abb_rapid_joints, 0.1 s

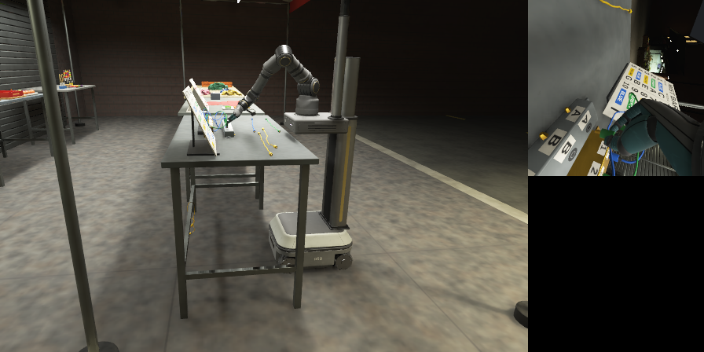R joints -42 49 -55 126 -50 -68 -12, 520 20 898, 70 -16 -69, 24 97 2, 0, tips 12 32 104, 13 52 105, 6 38 53. Torso joints 577. Base. Camera 621 1943 1203, -15 -94 -31, -99 15 2
MoveAbsJ [-42.0,48.9,-55.0,126.1,-49.7,-68.3,-12.3], vmax, fine, tool0;
g_MoveTo 0.5;
Set_thumb [12.3,31.9,103.9];
Set_index [12.8,52.0,105.2];
Set_middle [5.6,37.9,52.7];
Set_torso [576.8];
Set_base [0.0,0.0,0.0];

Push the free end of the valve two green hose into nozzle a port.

MoveAbsJ [-40.9,49.5,-54.3,125.6,-49.8,-69.1,-11.7], vmax, fine, tool0;
g_MoveTo 0.0;
Set_thumb [14.7,50.6,96.1];
Set_index [15.9,33.1,97.9];
Set_middle [5.6,38.0,53.1];
Set_base [0.0,0.1,0.0];
